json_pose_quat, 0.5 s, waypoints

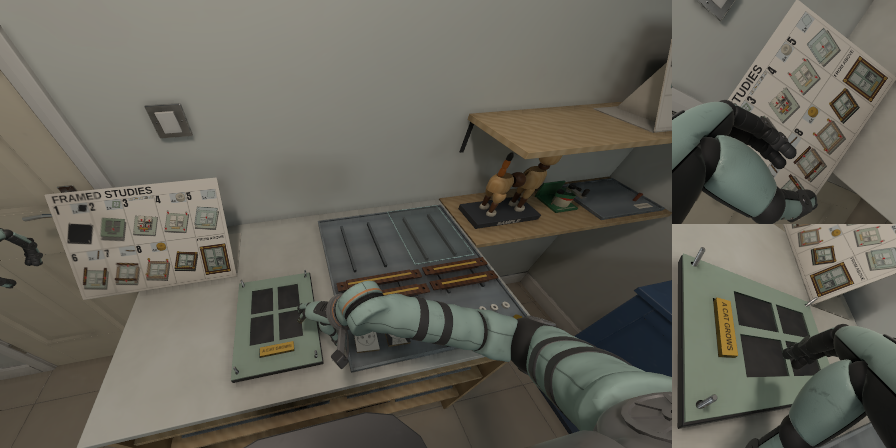R 342 -31 93, -1 0 -100, 71 70 0, 81, tips 13 -11 103, 20 89 104, 5 90 105. L 440 447 312, 0 0 -100, -97 25 0, 30, tips 12 -18 104, 17 -61 105, 4 -61 105. Base. Head -12 42. Camera 83 -15 667, 71 -15 -69, -20 -98 0
{"right": {"position": [0.342, -0.031, 0.093], "rotation": [0.003, -0.386, -0.922, 0.001], "gripper": 0.081, "thumb": [0.013, -0.011, 0.103], "index": [0.020, 0.089, 0.104], "middle": [0.005, 0.090, 0.105]}, "left": {"position": [0.440, 0.447, 0.312], "rotation": [0.000, 0.614, -0.789, -0.001], "gripper": 0.030, "thumb": [0.012, -0.018, 0.104], "index": [0.017, -0.061, 0.105], "middle": [0.004, -0.061, 0.105]}, "base": [0.000, 0.000, 0.000], "head": [-0.201, 0.742]}

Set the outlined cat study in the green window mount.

{"right": {"position": [0.339, -0.114, 0.091], "rotation": [0.000, -0.652, -0.759, 0.001], "gripper": 0.080, "thumb": [0.012, -0.011, 0.103], "middle": [0.005, 0.089, 0.105]}, "left": {"position": [0.440, 0.448, 0.312], "gripper": 0.031, "index": [0.017, -0.060, 0.105]}}
